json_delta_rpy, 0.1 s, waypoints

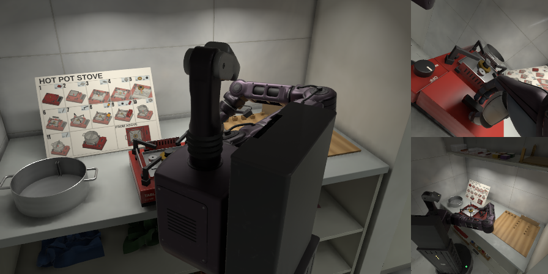R 271 -393 86, 3 2 -100, 62 78 4, 23, tips 12 21 105, 20 57 105, 5 57 105, -8 34 53, -18 34 46. Base. Camera -246 460 643, 47 -74 -47, -84 -54 1

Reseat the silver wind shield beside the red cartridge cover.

{"arm": {"position": {"x": -0.1, "y": 0.1, "z": -0.2}, "grip": 0.30, "thumb": {"thumb_x": 0.0, "thumb_y": -0.2, "thumb_z": 0.0}, "index": {"index_x": 0.0, "index_y": -0.2, "index_z": 0.0}, "middle": {"middle_x": 0.1, "middle_y": 0.0, "middle_z": -0.2}, "ring": {"ring_x": 0.0, "ring_y": 0.0, "ring_z": 2.3}, "little": {"little_x": 0.4, "little_y": 0.0, "little_z": 2.0}}, "base": {"forward": 0.0, "left": 0.1, "turn_left": 0.0}}
